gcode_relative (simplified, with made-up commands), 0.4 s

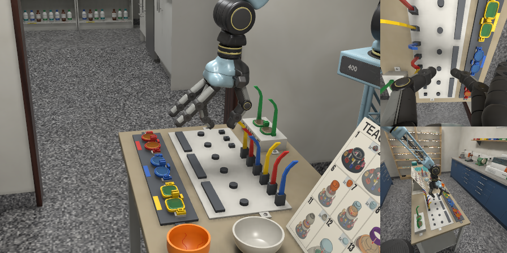R 702 -17 144, 6 -1 -100, 96 -28 6, 34, tips 0 -30 176, 30 122 159, 0 28 178, -30 125 157. Base. Camera 1350 908 630, -47 -78 -41, -86 50 3

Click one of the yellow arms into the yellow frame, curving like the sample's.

G91 G1 X-62.4 Y-24.4 Z7.7 A-0.1 B-0.9 C0.0 S34.1
